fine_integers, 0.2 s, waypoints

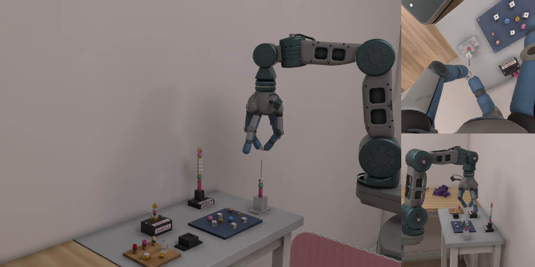R 533 56 209, 0 0 -100, 100 6 0, 8, tips 0 -13 158, 112 0 148, 0 14 158, -113 0 147. Camera -74 1249 521, 56 -80 -21, -82 -57 1
53319,5617,20884,21540,22864,-3,821,0,-1335,15788,11184,0,14775,0,1386,15807,-11258,0,14746

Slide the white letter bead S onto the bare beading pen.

53470,5864,19475,21537,22869,-14,0,0,-1016,15616,11253,0,14762,0,757,15529,-11251,0,14752
